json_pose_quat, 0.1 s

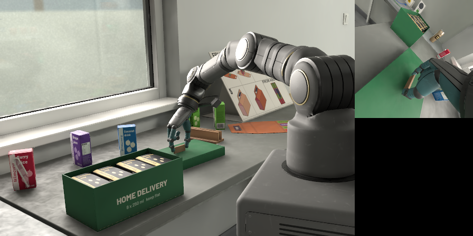R 487 -289 46, 0 0 -100, 40 91 0, 26, tips 13 12 104, 13 65 105, 5 37 60. Base. Camera -9 795 408, 41 -89 -23, -91 -41 -4
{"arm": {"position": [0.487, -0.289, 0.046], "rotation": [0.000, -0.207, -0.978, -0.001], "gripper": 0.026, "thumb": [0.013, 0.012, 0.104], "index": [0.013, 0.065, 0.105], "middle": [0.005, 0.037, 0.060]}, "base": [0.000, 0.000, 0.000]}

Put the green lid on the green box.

{"arm": {"position": [0.487, -0.289, 0.065], "gripper": 0.011, "thumb": [0.014, 0.025, 0.103], "index": [0.014, 0.052, 0.103], "middle": [0.005, 0.037, 0.057]}}
